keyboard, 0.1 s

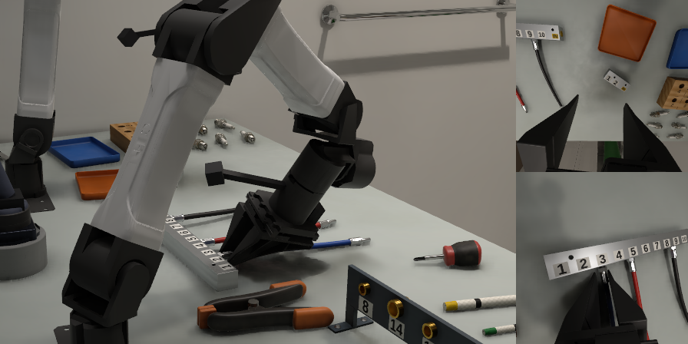R -31 460 1087, -49 85 17, -41 -40 82, 19. L -130 323 1420, -1 100 1, -34 -2 94, 75. Camera 1278, 1 30 95, 100 -2 0

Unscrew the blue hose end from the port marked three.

R> r3 w3 k9 e1 l6
